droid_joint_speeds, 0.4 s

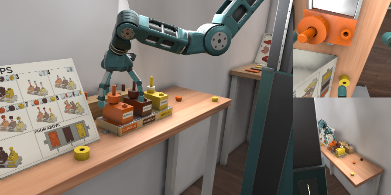R joints 15 29 76 -38 -91 -113, 524 -188 131, -1 0 -100, -3 100 0, 145, tips 0 -86 150, 68 39 153, -68 39 153. Torso joints 813. Base. Camera 854 587 397, -47 -83 -30, -87 48 4

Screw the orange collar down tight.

[0.07, -0.12, 0.21, 0.01, -0.03, -0.11, 0.05, 0.000, 0.014, 0.005, 0.000, 0.000, 0.000, 0.000, 0.000, 0.000, 0.000, 0.000, 0.000, 0.000]
